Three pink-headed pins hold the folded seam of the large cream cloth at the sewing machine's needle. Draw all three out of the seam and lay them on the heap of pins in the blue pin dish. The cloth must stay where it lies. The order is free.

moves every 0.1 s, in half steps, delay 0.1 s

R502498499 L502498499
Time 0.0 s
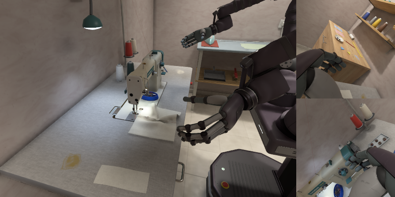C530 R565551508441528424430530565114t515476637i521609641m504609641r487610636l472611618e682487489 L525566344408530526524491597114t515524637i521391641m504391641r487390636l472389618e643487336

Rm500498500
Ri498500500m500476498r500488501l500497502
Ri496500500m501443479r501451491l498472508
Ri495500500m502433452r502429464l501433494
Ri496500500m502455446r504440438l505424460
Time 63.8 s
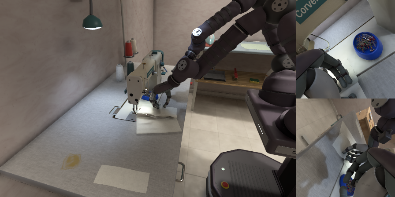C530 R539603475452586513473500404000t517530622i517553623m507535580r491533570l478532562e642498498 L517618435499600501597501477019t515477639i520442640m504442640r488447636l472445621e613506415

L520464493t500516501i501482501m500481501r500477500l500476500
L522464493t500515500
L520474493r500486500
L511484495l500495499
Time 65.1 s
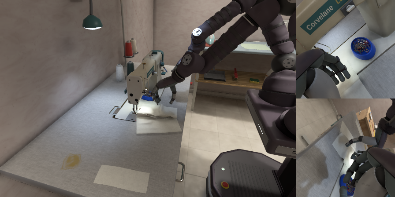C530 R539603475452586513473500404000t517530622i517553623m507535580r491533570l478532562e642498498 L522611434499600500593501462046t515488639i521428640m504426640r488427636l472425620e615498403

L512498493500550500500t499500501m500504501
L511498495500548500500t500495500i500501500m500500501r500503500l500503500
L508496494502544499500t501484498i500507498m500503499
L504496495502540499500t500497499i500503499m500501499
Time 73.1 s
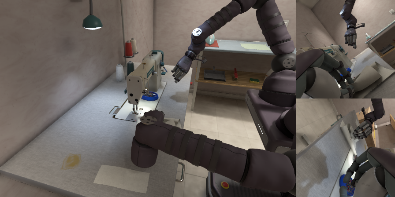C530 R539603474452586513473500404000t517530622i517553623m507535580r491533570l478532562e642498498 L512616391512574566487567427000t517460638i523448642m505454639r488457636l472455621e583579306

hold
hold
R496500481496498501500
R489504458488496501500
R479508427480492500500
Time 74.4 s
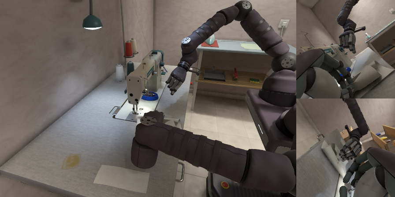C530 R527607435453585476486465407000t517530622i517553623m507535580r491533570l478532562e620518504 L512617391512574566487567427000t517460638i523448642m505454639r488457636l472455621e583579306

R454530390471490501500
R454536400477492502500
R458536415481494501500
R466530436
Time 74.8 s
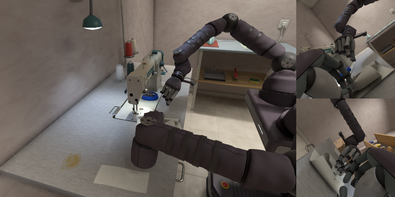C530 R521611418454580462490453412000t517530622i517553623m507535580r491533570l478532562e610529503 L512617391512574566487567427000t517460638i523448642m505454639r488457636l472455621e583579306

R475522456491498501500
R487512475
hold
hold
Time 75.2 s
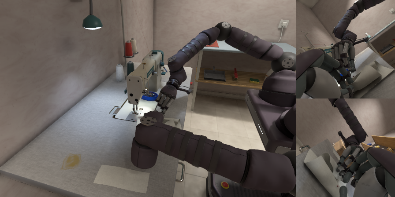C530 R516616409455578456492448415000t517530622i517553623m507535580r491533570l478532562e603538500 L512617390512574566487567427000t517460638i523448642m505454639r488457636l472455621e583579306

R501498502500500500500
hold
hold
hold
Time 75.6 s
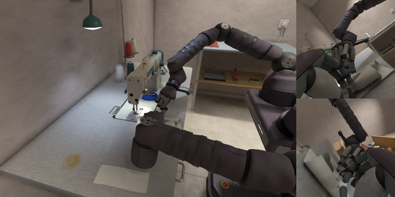C530 R515616408455578456492447415000t517530622i517553623m507535580r491533570l478532562e603539500 L512617390512574566487567427000t517460638i523448642m505454639r488457636l472455621e583579306

hold
hold
R502498503
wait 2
R501500502
R500504500
R500508497
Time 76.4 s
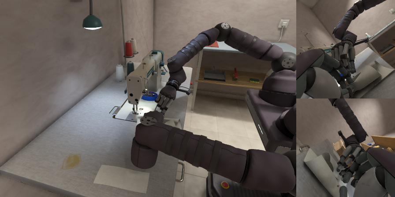C530 R515616409455578456492447415000t517530622i517553623m507535580r491533570l478532562e603539500 L512617391512574566487567427000t517460638i523448642m505454639r488457636l472455621e583579306

R501510494
R501508494
R501506494
hold
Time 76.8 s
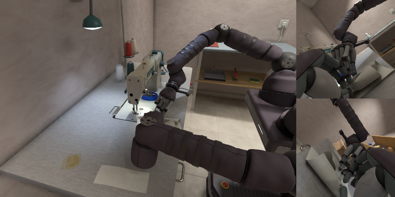C530 R515618408455578456492448415000t517530622i517553623m507535580r491533570l478532562e602540499 L512617390512574566487567427000t517460638i523448642m505454639r488457636l472455621e583579306

hold
hold
R502502499
R501504494
hold
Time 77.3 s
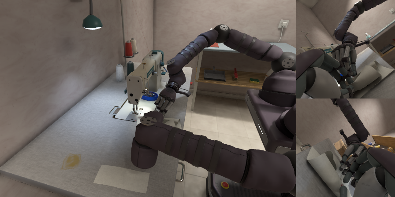C530 R515619407455578456492447415000t517530622i517553623m507535580r491533570l478532562e602541499 L512617391512574566487567427000t517460638i523448642m505454639r488457636l472455621e583579306

hold
R503498500498500501500
hold
hold
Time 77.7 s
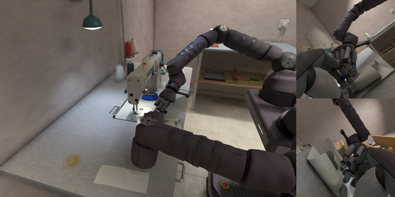C530 R515619407455577456492447416000t517530622i517553623m507535580r491533570l478532562e601542499 L512617390512574566487567427000t517460638i523448642m505454639r488457636l472455621e583579306

hold
hold
Rt501505500i500495500
hold
Ri500495500
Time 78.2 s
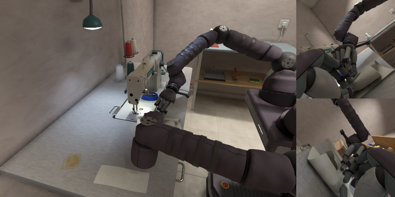C530 R515619407455577456492447416000t517531622i517553623m507535580r491533570l478532562e601542499 L512617390512574566487567427000t517460638i523448642m505454639r488457636l472455621e583579306

Rt500502500i501495500
Ri501495500
Rt499498499i500498499
Rt500503498i501495497m499500498r500500499l500500499
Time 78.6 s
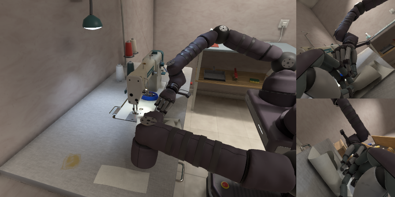C530 R515619407455577456492447416000t517534622i518548624m507535580r491533570l478532562e601542499 L512617390512574566487567427000t517460638i523448642m505454639r488457636l472455621e583579306

Rt500506497i501493495m500500496r500500496l500500497
hold
Rm500500496r500500496l500501497
Rm500500496r500501496l500501497
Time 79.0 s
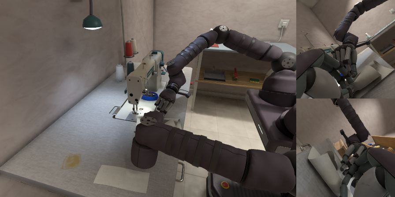C530 R515619407455577456492447416000t517533622i517547623m507535577r491533567l478532560e601542499 L512617390512574566487567427000t517460638i523448642m505454639r488457636l472455621e583579306

R504498502m500500496l500501497
R508496501m500500496r500501497l500501497
R511496502m500500496r500501497l500501497
R516494501
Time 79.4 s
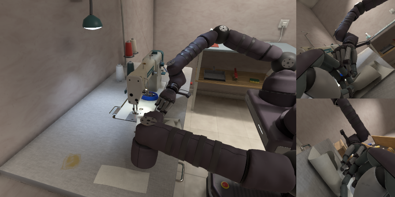C530 R515619407455577456492447416000t517533622i517547623m507535572r491534562l477533556e601542499 L512617390512574566487567427000t517460638i523448642m505454639r488457636l472455621e583579306

R515494507m500501496r500501497l500501497
R517490513
R520488520m500501498r500501498l500501498e513480508
R522484523m500502499r500502499l500501499e517478513
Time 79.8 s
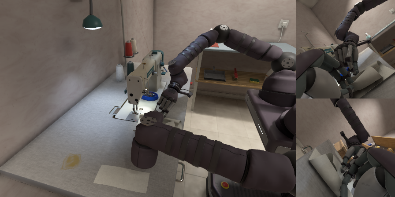C530 R517618407455577456492447416000t517533622i517547623m507536567r491535559l477534553e603541501 L512617390512574566487567427000t517460638i523448642m505454639r488457636l472455621e583579306

R524484527e519480516
R526480528
R526482528
R523482525
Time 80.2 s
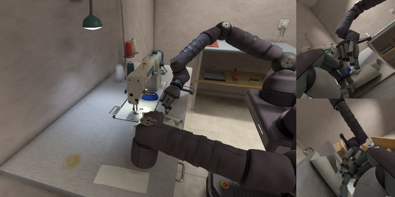C530 R521616411454577456492447416000t517533622i517547623m507538566r491537558l477535552e606538504 L512617391512574566487567427000t517460638i523448642m505454639r488457636l472455621e583579306

R516490518
hold
hold
hold
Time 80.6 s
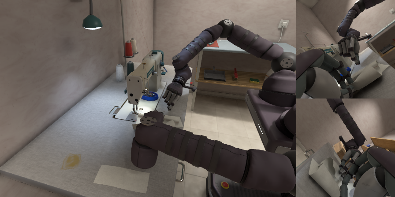C530 R523614415455577455492447416000t517533622i517547623m507538566r491537558l477535552e609535507 L512617390512574566487567427000t517460638i523448642m505454639r488457636l472455621e583579306

hold
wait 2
R498496511506502501500
R496494525512506503500
R490492547523512508500
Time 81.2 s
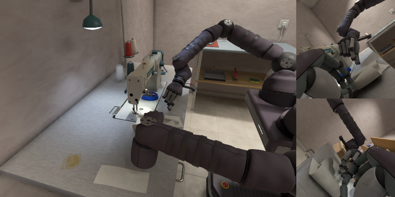C530 R523614415455577456492447415000t517533622i517547623m507538566r491537558l477535552e609535506 L512617390512574566487567427000t517460638i523448642m505454639r488457636l472455621e583579306

R484490563531518509500
R479490577537522510500
R476492586538522512500
R476494592541522512500
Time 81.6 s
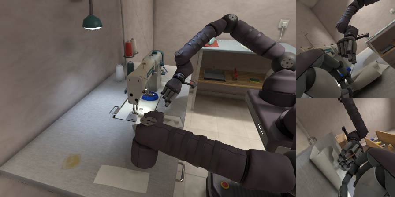C530 R520613425448581472487460409000t517533622i517547623m507538566r491537558l477535552e613527505 L512617391512574566487567427000t517460638i523448642m505454639r488457636l472455621e583579306

R474496596541522512500
R472498597541522512500
R468502598539522513500
R456506592535520511500
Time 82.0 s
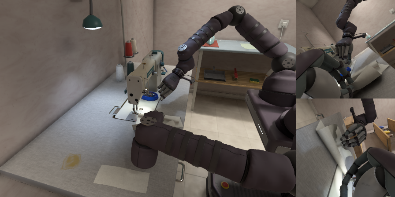C530 R515613442441580498477481405000t517533622i517547623m507538566r491537558l477535552e617517500 L512617390512574566487567427000t517460638i523448642m505454639r488457636l472455621e583579306

R449510582531518509500
R450512561523514508500
R460512544516510505500
R477510527
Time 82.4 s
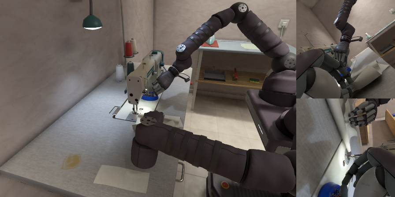C530 R507615457437575519468497405000t517533622i517547623m507538566r491537558l477535552e615514493 L512617390512574566487567427000t517460638i523448642m505454639r488457636l472455621e583579306

R491510514
R500510503
R503508500t501505498i501495497
Rt500502499i500498499
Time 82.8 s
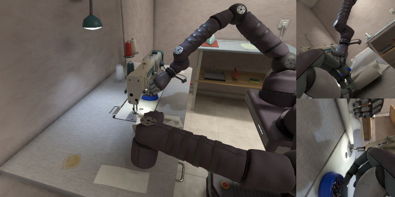C530 R504616460436574523465500406000t517533622i517547623m507538566r491537558l477535552e613516491 L512617391512574566487567427000t517460638i523448642m505454639r488457636l472455621e583579306

R503500500t500499500i500501500
Rt500496500i500503500
Rt499495500i499505500
Rt500498500i499506500m500498505r500498505l500498504
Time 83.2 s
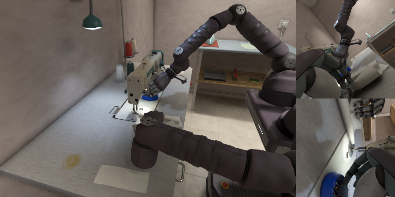C530 R504617460436574523465500406000t517532622i517548623m507538566r491537558l477535552e613516492 L512617390512574566487567427000t517460638i523448642m505454639r488457636l472455621e583579306

Rm500497509r500498506l500498505
Rm500497509r500498506l500498505
Rm499500507r500498506l500499506
Ri500500499m499500503r500498506l500499505
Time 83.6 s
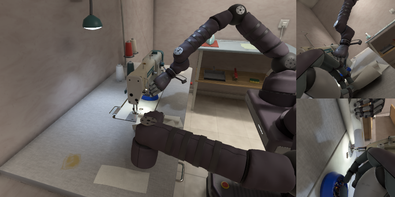C530 R504617460436574523465500406000t517530622i517554624m507535574r491535564l477533557e613516492 L512617390512574566487567427000t517460638i523448642m505454639r488457636l472455621e583579306

Rm500500503l500499504
Rm500500503l500499502
hold
hold
R507488500
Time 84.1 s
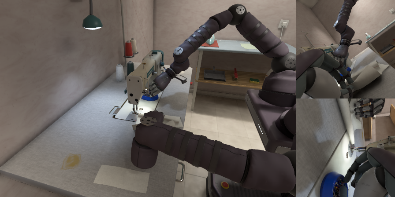C530 R504617460436574523465500406000t517530622i517555623m507534579r491533569l478531562e613516492 L512617390512574566487567427000t517460638i523448642m505454639r488457636l472455621e583579306

R517476493
R539466469501492494500
R560466439499484488500r500500501
R564474411500474483500
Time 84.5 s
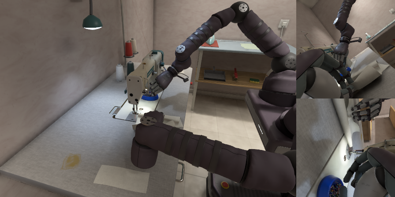C530 R507614457437574522467500405000t517530622i517555623m507534579r491533569l478531562e615513491 L512617391512574566487567427000t517460638i523448642m505454639r488457636l472455621e583579306

R557484394497472480500e505466429
R544492384498470477500
R533494379498470477500
R531498376498468477500
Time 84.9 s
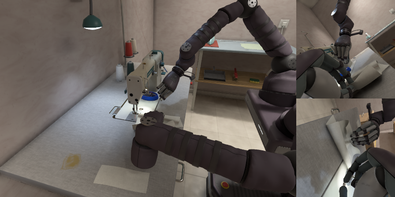C530 R516611439443581511483502401000t517530622i517555623m507534579r491533570l478531562e617507480 L512617390512574566487567427000t517460638i523448642m505454639r488457636l472455621e583579306

R529502377497470480500
R533506379496472481500
R537512381497476482500
R539516390497480485500
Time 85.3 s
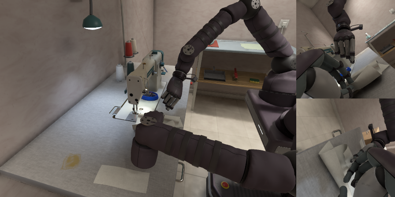C530 R522612418452588501500502400000t517530622i517555623m507534579r491533570l478531562e614507469 L512617391512574566487567427000t517460638i523448642m505454639r488457636l472455621e583579306

R538518403499484488500e483512446
R531516428499488491500e487510458
R524510448499492496500
R514506472
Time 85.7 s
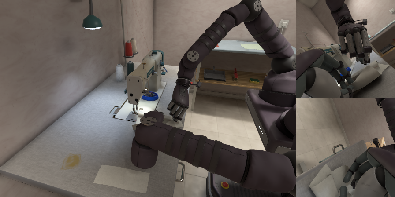C530 R528616402459591497510501400000t517530622i517555623m507534579r491533570l478531562e611509460 L512617390512574566487567427000t517460638i523448642m505454639r488457636l472455621e583578306

hold
hold
hold
hold
L501496494500502500500
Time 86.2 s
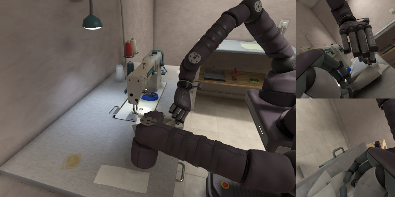C530 R529616399459591496511501401000t517530622i517555623m507534579r491533570l478531562e610509458 L512617390512574566487567427000t517460638i523448642m505454639r488457636l472455621e583578306

L498496487500506500500
L495494476500508500500
L492492469500512500500
L492492466500512500500
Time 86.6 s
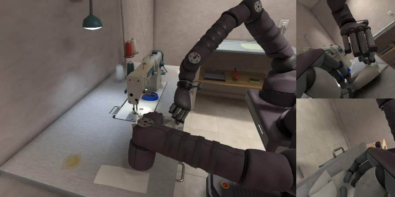C530 R529616399459591496511501401000t517530622i517555623m507534579r491533570l478531562e610509458 L511616388514574566485567428000t517460638i523448642m505454639r488457636l472455621e582579307

L492492466500512500500
L493492470500510500500
L495492476500510500500
L499494486
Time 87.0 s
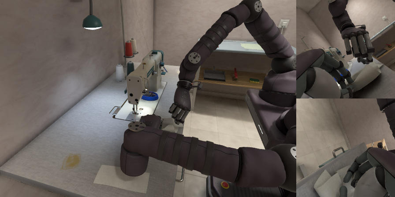C530 R529616399459591496511501401000t517530622i517555623m507534579r491533570l478531562e610509458 L510615382519574565479567429000t517460638i523448642m505454639r488457636l472455621e579578312

hold
hold
hold
hold
R502498489500498500500
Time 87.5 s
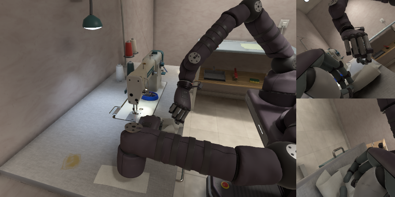C530 R529616399459591496511501401000t517530622i517555623m507534579r491533570l478531562e610509458 L510615381520574564478567429000t517460638i523448642m505454639r488457636l472455621e578578312

R501498474500496500500
R499498458499494498500
R499500451499494498500
R497506455
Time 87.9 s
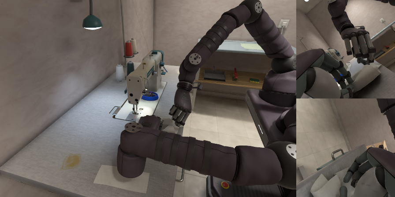C530 R529616395460591495513500401000t517530622i517555623m507534579r491533570l478531562e610510456 L510615381520574564478567429000t517460638i523448642m505454639r488457636l472455621e578578312

R496512461498496501500 L501498502
R494518472
R495516484
R497512492
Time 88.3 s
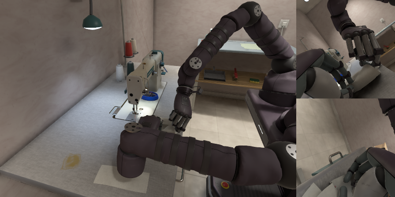C530 R528619388460591494515500401000t517530622i517555623m507534579r491533570l478531562e607513452 L509615381520574564478567429000t517460638i523448642m505454639r488457636l472455621e578578313

R499504498500500500500
hold
hold
hold
R503500500
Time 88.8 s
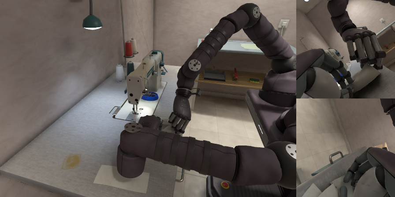C530 R527620388460591494515500401000t517530622i517555623m507534579r491533570l478531562e606514452 L509615381520574564478567429000t517460638i523448642m505454639r488457636l472455621e578578313

R503506500
R501510502
R502512503
R501510504
R502508503
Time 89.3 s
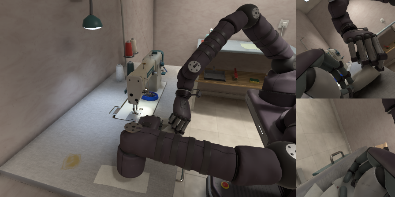C530 R527622388460592494515500401000t517530622i517555623m507534579r491533570l478531562e606515452 L509615381520574564478567429000t517460638i523448642m505454639r488457636l472455621e578578313

R504506505
R504506505
R504506505
R502506503
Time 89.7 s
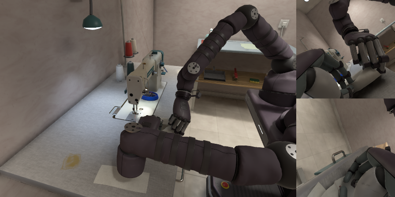C530 R527623388460592494515500401000t517530622i517555623m507534579r491533570l478531562e605516452 L509615381520574564478567429000t517460638i523448642m505454639r488457636l472455621e578578313

R502504503
R502504503
R502504503
R501504502
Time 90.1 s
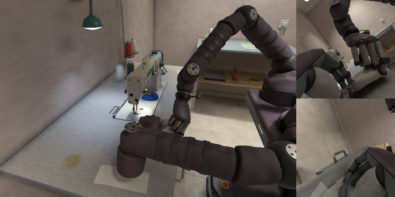C530 R527624389460591494515500401000t517530621i517555623m507534579r491533570l478531562e605517453 L509615381520574564478567429000t517460638i523448642m505454639r488457636l472455621e578578313

R501504502
R501498502i500499500
hold
hold
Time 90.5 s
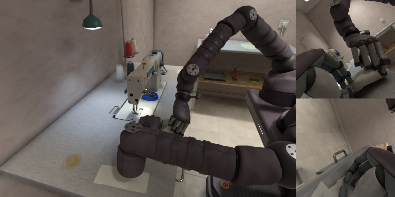C530 R527625389460591494515500401000t517531621i517554623m507534579r491533570l478531562e604517453 L509615381520574564478567429000t517460638i523448642m505454639r488457636l472455621e578578313

hold
Ri500498500
Rt500500501
hold
R503498500
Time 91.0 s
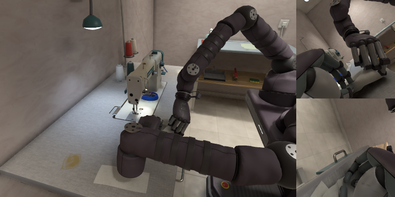C530 R527624389460592494515500401000t517531621i517554623m507534579r491533570l478531562e604517453 L509615381520574564478567429000t517460638i523448642m505454639r488457636l472455621e578578313

Rt500499501
R503496500
Ri500500499
R501498502
Rt501499500
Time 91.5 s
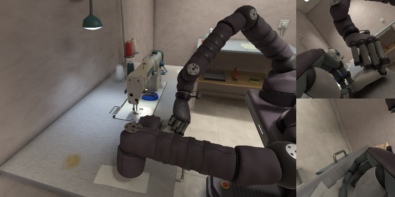C530 R527624389460592494515500401000t516530622i517553623m507534579r491533570l478531562e605517453 L509615381520574564478567429000t517460638i523448642m505454639r488457636l472455621e578578313

hold
hold
Rt500500499
hold
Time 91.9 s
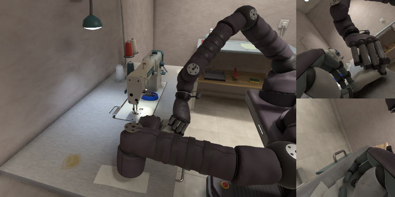C530 R527624389460591494515500401000t517530622i517554622m507535579r491533570l478531562e605517453 L509615381520574564478567429000t517460638i523448642m505454639r488457636l472455621e578578313

R504498502
R506498505
hold
hold
